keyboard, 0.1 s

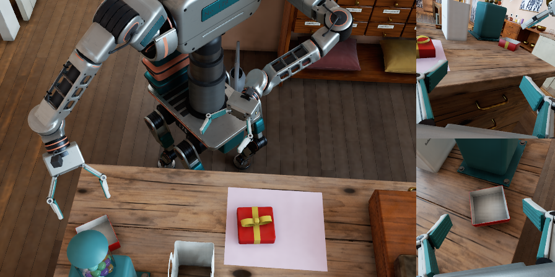R -363 1243 649, 32 74 -59, -88 0 -47, 128. L 29 1302 916, -52 14 -84, -85 0 53, 131. Camera 1377, -1 82 58, 100 1 0

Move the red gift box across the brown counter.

-
